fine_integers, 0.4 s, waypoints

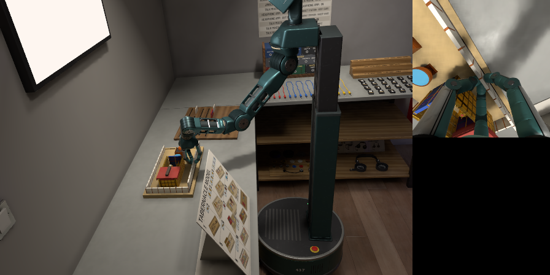R 530 227 63, -8 0 -100, -55 84 4, 2, tips 0 -7 152, 12 7 153, -6 4 151. Base. Camera 107 1624 992, 21 -85 -48, -98 -17 -11
52967,22711,6252,8780,-29381,-301,190,0,-692,15171,1182,682,15281,-621,359,15097,0,0,0

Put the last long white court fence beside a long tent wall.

52928,22609,5657,8892,-29267,-362,235,0,601,14414,-913,-515,13981,964,-575,13986,-4,0,-3
